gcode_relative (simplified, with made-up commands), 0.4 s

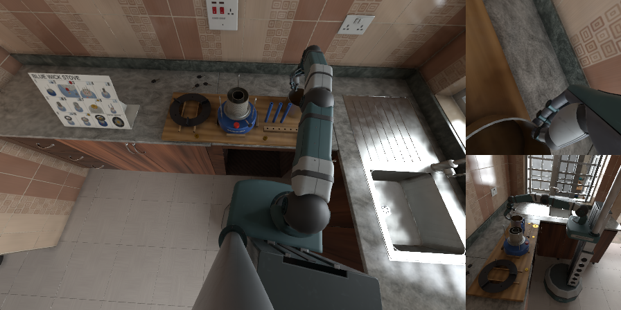R 788 -33 125, -23 -33 -91, 83 42 -36, 0, tips 15 39 124, 23 53 125, 6 52 124. Base. Head 12 67. Camera -3 185 831, 38 8 -92, 20 -98 0

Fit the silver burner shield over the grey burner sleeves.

G91 G1 X-1.2 Y2.9 Z12.6 A0.1 B0.0 C0.5 S0.0
M100 (thumb) 1.0 5.1 -2.2
M100 (index) -0.2 -2.5 -0.4
M100 (middle) 0.0 -2.0 -1.2
